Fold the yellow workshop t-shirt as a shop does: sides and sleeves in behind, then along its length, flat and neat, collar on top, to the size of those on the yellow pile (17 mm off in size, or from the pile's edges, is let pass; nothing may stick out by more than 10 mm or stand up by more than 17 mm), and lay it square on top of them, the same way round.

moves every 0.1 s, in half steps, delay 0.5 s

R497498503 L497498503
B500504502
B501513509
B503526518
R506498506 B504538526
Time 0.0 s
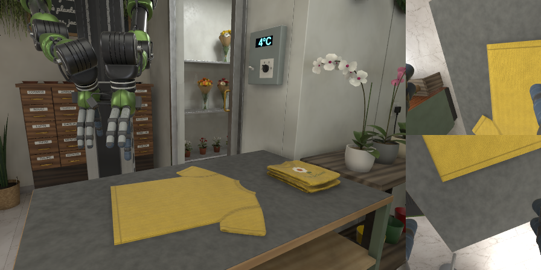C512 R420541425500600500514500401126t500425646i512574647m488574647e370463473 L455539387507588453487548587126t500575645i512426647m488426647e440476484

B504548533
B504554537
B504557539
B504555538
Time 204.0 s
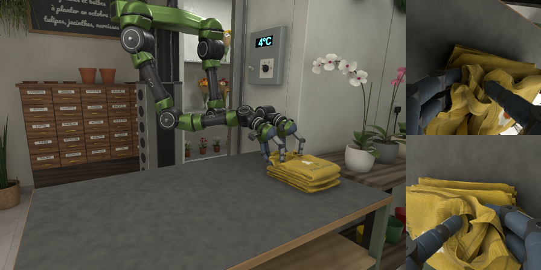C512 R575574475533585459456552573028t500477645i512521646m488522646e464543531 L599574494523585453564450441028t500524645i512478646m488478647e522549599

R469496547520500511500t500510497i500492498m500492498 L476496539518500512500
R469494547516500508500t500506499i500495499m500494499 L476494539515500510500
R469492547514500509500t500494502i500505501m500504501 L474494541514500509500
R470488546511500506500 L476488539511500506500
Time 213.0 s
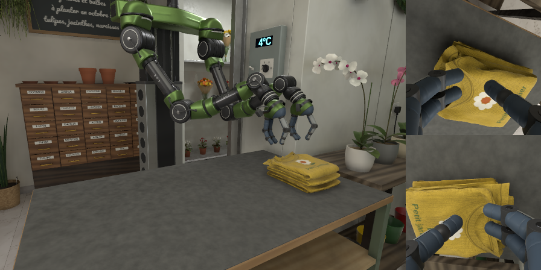C512 R573554473513598488449517584023t500479645i512520646m488520646e480533522 L604554492504598482572485432024t500521645i512481646m488480646e540539575

R501534506506504502500i500512500m500512500 L493534499505500504500m500488500
R501546506507506504500 L491544498507500504500i500494500
R501552506507506504500 L491552498507500504500
R501556506509508505500 L488556498507500504500
R501556508510508503500 L488556498506500505500
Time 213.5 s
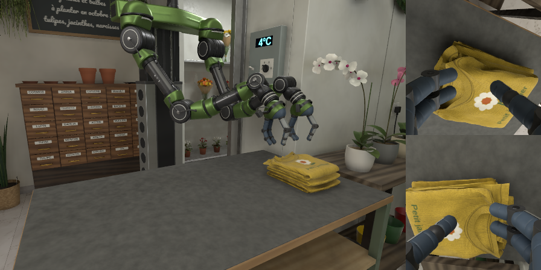C512 R573555473513598489449516584044t500469646i512530647m488530646e480533522 L604555492504598483572485432044t500531645i512470646m488470646e540539576

R501554508510508503500 L490554500506500505500
R499550507509506502500 L491550498506500505500
R499540504506506502500 L493540499
R499528504504504501500 L493528499503500503500
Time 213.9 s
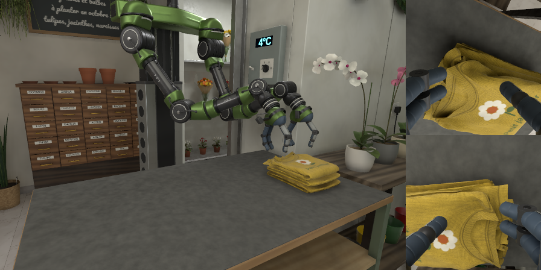C512 R573562474511599492451512587060t500461645i512538647m488538646e480533522 L603562492502599486572489431060t500539645i512462646m488462646e539539576

R499518502 L494518501
R499512502 L494512501502500501500
R499510502 L497510500
R497508500 L497508500
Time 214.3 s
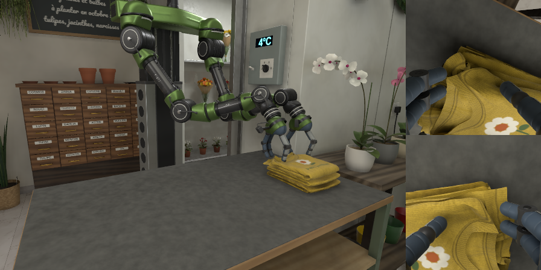C512 R574571475508600497455507589060t500461645i512538647m488538646e480532522 L602571492499599490572494431060t500539645i512462646m488462646e539540576

R497510500 L498508499
R497510500 L499508502
L499508502
Rt500499500
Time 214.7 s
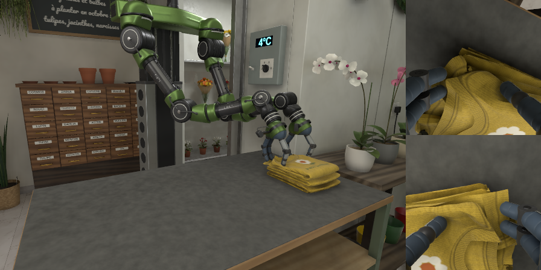C512 R574574476508600498456505590060t500461645i512538647m488538646e481532521 L601574492498600491572495431060t500539645i512462646m488462646e538540576

Rm500501501 Li500499501
Lm500499501
hold
Rt500500501
